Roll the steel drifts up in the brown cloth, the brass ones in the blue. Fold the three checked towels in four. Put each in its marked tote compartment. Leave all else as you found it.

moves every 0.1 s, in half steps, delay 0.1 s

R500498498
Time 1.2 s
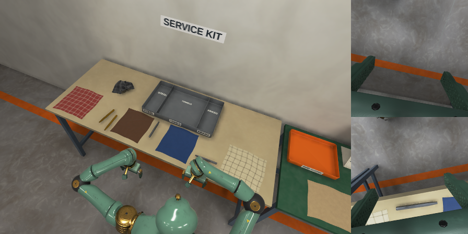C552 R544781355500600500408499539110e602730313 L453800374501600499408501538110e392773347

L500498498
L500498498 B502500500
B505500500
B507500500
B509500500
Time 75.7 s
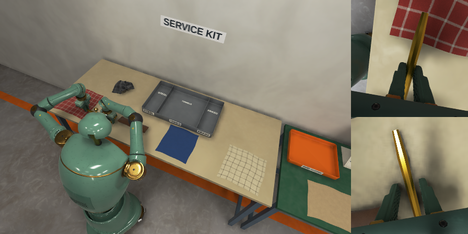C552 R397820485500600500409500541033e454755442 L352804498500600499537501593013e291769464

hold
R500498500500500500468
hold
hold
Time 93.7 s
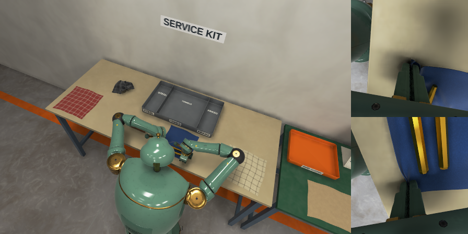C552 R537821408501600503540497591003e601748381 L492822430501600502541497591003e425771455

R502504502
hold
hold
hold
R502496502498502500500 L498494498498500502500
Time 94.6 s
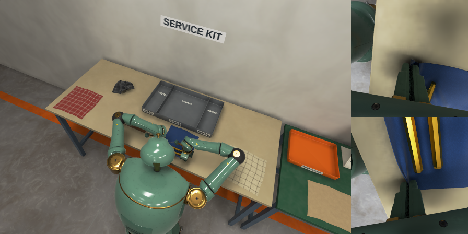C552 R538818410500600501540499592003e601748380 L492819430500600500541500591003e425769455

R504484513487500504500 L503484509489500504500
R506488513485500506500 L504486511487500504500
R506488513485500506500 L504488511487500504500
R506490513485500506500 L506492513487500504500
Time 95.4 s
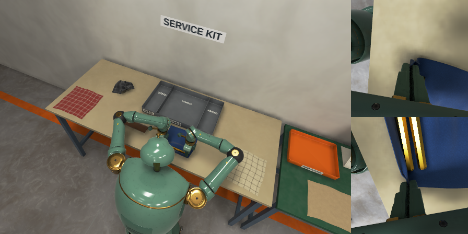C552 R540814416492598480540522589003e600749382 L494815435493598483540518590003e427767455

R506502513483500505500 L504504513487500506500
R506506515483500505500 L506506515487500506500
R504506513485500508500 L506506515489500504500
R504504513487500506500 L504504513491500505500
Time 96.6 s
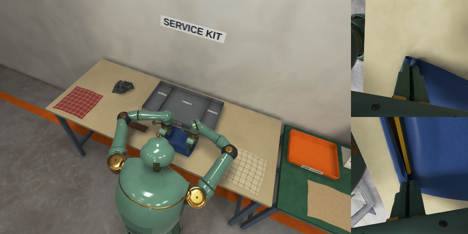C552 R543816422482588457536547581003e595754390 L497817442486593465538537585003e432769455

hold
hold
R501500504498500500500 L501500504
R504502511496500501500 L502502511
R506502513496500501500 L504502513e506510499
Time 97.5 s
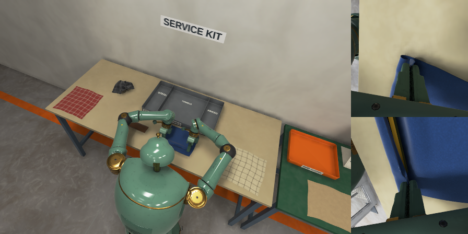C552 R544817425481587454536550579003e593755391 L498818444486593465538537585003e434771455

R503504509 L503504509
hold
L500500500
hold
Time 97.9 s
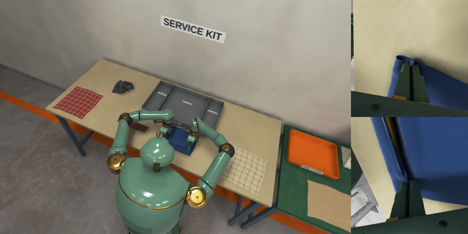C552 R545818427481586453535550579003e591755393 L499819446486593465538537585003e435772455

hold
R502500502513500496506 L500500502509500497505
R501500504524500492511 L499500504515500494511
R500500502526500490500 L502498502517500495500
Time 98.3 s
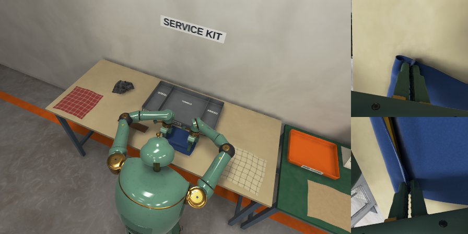C552 R545818427482588457536547581008e592755392 L499819447487594468538535585006e434772455

R502500502526500490500 L502498502517500493500
R503502505528500488500 L503500507520500491500
R503504509530500489500 L503502509524500490500
R503504509530500487500 L505504509526500490500
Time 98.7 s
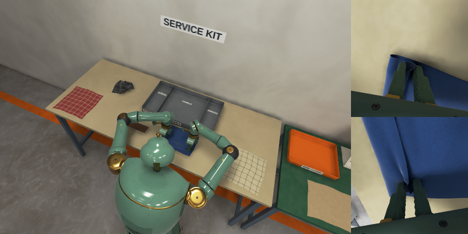C552 R545819428490596476539526588014e596752388 L499819448492598481540521589014e432772455

R504502511530500489500 L504504511524500490500
R506500515524500492500 L506500515517500493500
R509500522515500494500 L507500519513500496500
R510500524511500496500 L508500524511500498500
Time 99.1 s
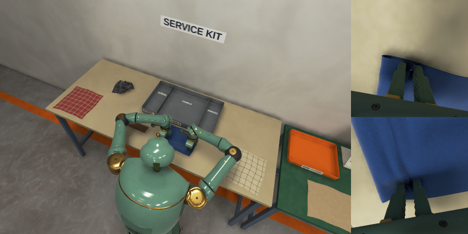C552 R546820431498600496541504591014e598750385 L501820451499600497541503591014e429773455

R510498524509500495504 L510498526509500497504
R513486530 L515486531502500498500
R520472538500500500506 L521474536498500500504
R524468542498500502500 L522468540496500501500
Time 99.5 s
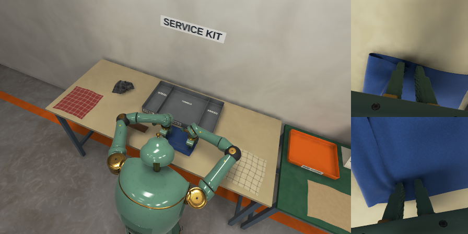C552 R549819437501600502541497591018e597749385 L503819457501600502541497591018e431774455

R524470542496500501500 L524468542
R525484548 L525484548
R526500555 L528500553500500500500
R527510559 L529508557
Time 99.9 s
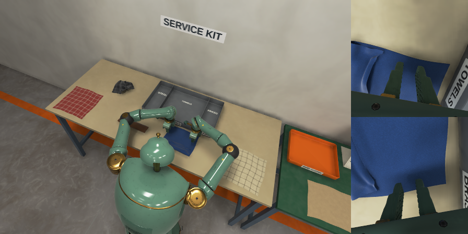C552 R554813447500600500541500591022e594748388 L509814466500600500541500591021e438770455

R526508555 L528508553
R515504533 L517506533e529514496
R505502509502500500500 Le510510500
hold
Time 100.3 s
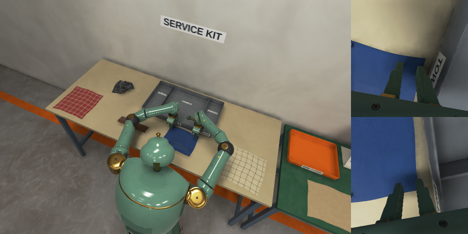C552 R560815458500600499541501591022e589751393 L514816477500600499541501591021e446773454

R500498498
R500500500500500500503 L500500500
R502508500498502500500 L504508503
R506516499498506500500 L505516507
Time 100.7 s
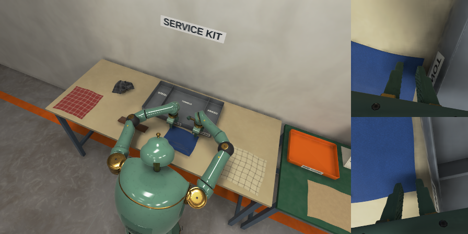C552 R560815458500600500541500591023e589751393 L514816477500600500541500591021e446773455

R508520499498508502500 L507520509
R506520499498506502500 L507520507
R502514498 L503514505
R500508500 L500508502
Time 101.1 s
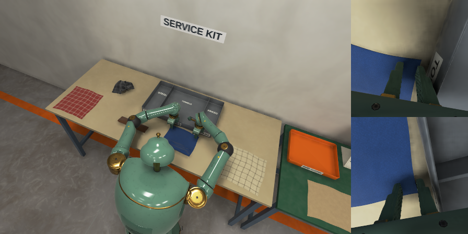C552 R561819458499600498545502589025e589754394 L516820479500600500541500591021e448776454

R500506498 L498506498
R500508498500500500495 L500506498500500500497
R498504498 L500504498
R499502496500500500494 L499502496500500500494
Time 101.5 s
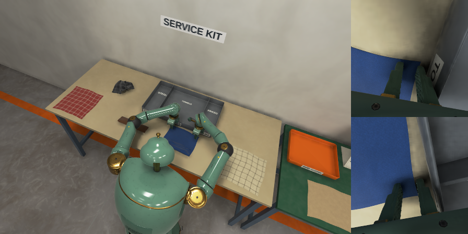C552 R561821458499600498545502589021e590755394 L516822479500600500541500591019e449777454

R499502496
R499504496500500500495 L499502496500500500496
R499504496 L497502495
R499504496500500500497 L497502495500500502497
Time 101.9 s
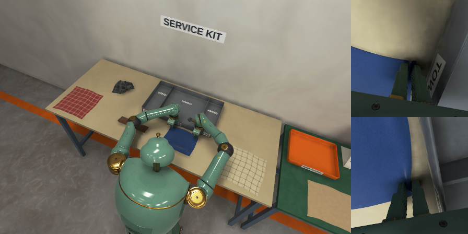C552 R561821458499600498545502589010e590755394 L516822479500600500541500591008e448777454

R497504493
L498502498500500500500
R499504494 L497502495
hold
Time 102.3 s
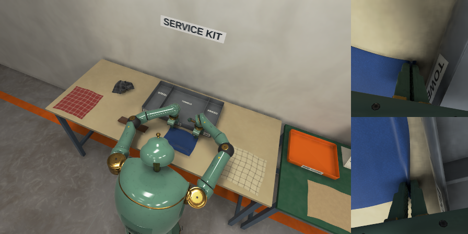C552 R561821457499600498545502589007e590755393 L515822478500600500541500591002e448777454

R499504496
hold
L498502498
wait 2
R498500498 L500498500
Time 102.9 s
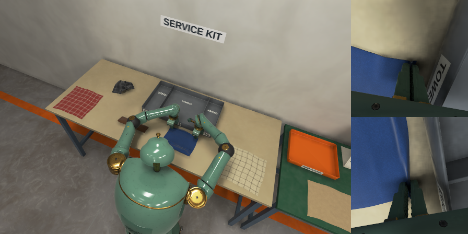C552 R561821456499600498545502589007e591754393 L515822478500600500541500591002e447777454

R499492496500500498500 L498492498
R498470489502496498500 L497470491
R495448483504494499500 L494446485
R491444480 L491440480
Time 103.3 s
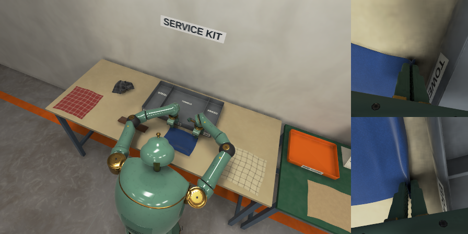C552 R560817455500600499544501590007e591753392 L515817477500600500541500591002e447775454

R491450482502498498500 L491448480502500500500
R490454484 L490452484
R491454482 L491452482
R489458478502500500500e501470482 L490456476500500498500
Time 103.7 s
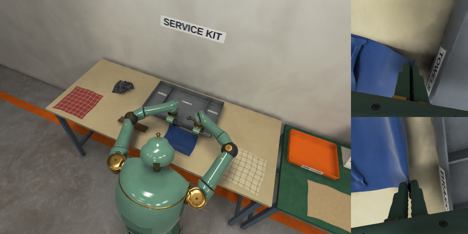C552 R558806452501600501542499591007e592746388 L513806473500600501541499591002e444767455

R488464474 L488462472502500498500
R488466472 L487464470
R488468472500500500500 L486466472
R488468474 L488466472500500500500
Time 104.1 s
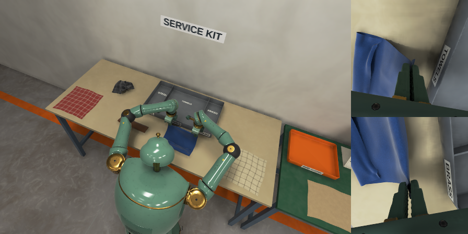C552 R556798446501600503542497591007e593740384 L510798467501600503541497591002e440760454

R485468469 L487466468
R482470459500500498500 L483468457500500500500
R480472450502500498500 L478470448502500500500e472480496
R476474446 L475472443502500498500e473476494
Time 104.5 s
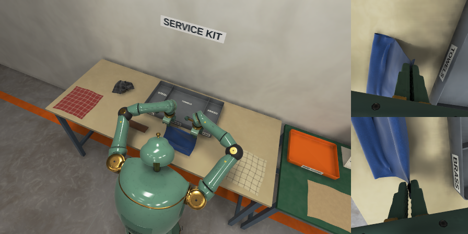C552 R552792438502600503542496591007e594736380 L507791459501600504541496591002e437754453

R474476445 L475476441e473474492
R475484443500500500500 L473484439500500500500
R475496441502500500500 L473496439500500500500
R475502441 L475502439500500500500
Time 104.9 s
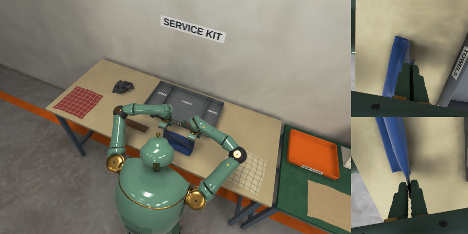C552 R547788426502600505542495590007e597732374 L501787446502600505541494591002e430749451

R475504443500500500500 L475506439500500500500
R476512446500500498500 L475514441502500500500
R478522448 L476524446
R478526450500500500500 L478528448500500500500
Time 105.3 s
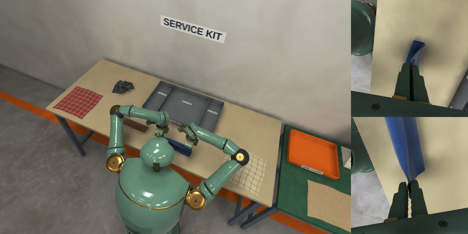C552 R542790414503600506542493590007e599732371 L495789434502600507541493591002e426746450

R479528452502500500500 L480530450500500498500
R482532459 L481534454e497514504
R483536465 L484538463500500500500e503524509
R485538469500500500500e498508510 L485540467500500500500e505522507
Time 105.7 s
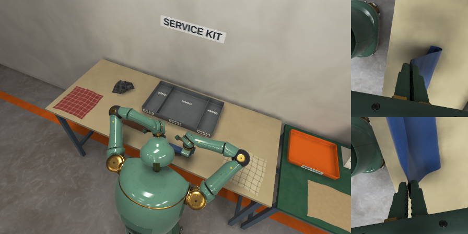C552 R538797405503600508542492590007e601734371 L491797424503600508540492591002e424748450

R486538472e498506510 L487540470
R490536476502500500500 L490538476502500498500
R493534483502500500500 L492536485
R494532489 L494536489502500500500
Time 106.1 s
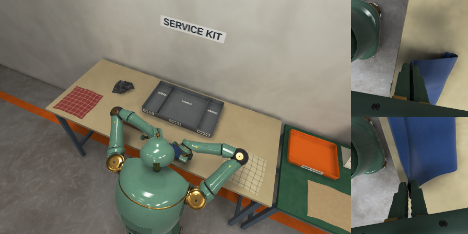C552 R535806400503600509542491590007e600736373 L488805418504600509540490591002e425752452

R494532489502498498500 L494534487
R494528489 L494528489
R494522489500498500500 L495524491500502498500
R496520489 L495522493
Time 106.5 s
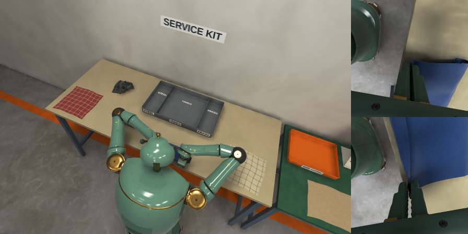C552 R534812398504599510542489590007e599739377 L487812416504599510540490591002e427756453

R495518491500498500500 L495520493500500500500
R497510493 L497512493
R498504498
hold
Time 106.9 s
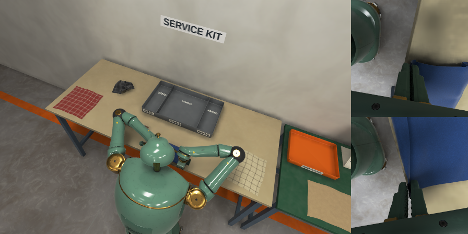C552 R533815396504599510540489591007e599740379 L486816415504599510541489591002e427759454

hold
hold
R500506498496500501500 L500506500496500501500
R499512496491500503500 L498514498491500505500
R498516498489500504500 L498518498489500504500
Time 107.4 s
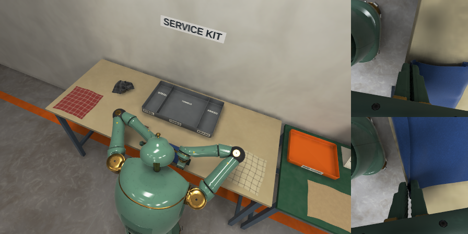C552 R533816396503600509541491591007e599741379 L487816415504600509541491591002e427760454

R498514498489500504505 L498514498489500504506
R499508496491500505500 L499508496491500503500
R499504496493500503504 L497504493493500503508
R497502493493500503500 L497504493493500503500
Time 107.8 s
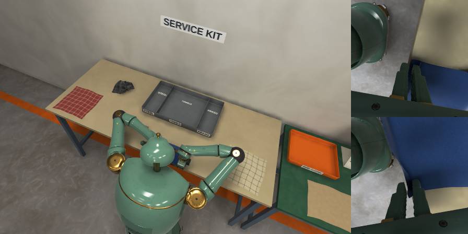C552 R533819396500600501541499591012e600745380 L486820414500600501541499591007e426764454

R497502493493500503500 L497504493493500503500
R496502489493500503500 L496502489491500503500
R494500485491500503500 L494500485491500503500
R493500483489500504500 L493500483489500504500
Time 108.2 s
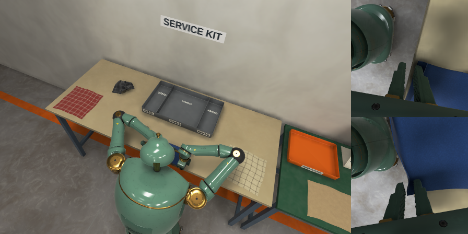C552 R532820394498600496541505591016e601746380 L486821413498600495541505591014e426766455

R494498485489500504507 L492496485491500505504
R498480500498500502500 L492480501498500502500e490492498
R501460516504500499509 L492462515504500499504e481478495
R501452522509500495500 L491452521509500497500
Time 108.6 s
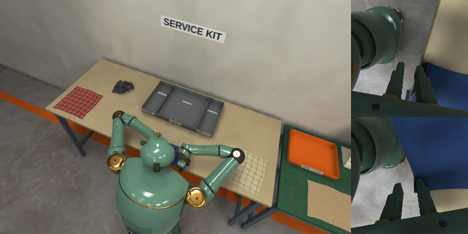C552 R531818392496599490540511591023e601747380 L484819411496599490541511591018e425765455

R500456526509500495508 L490454525509500497500
R491474545507500497500 L485466544507500497500
R481492568504500499507 L480478566
R474500577502500498500 L476482575502500498500
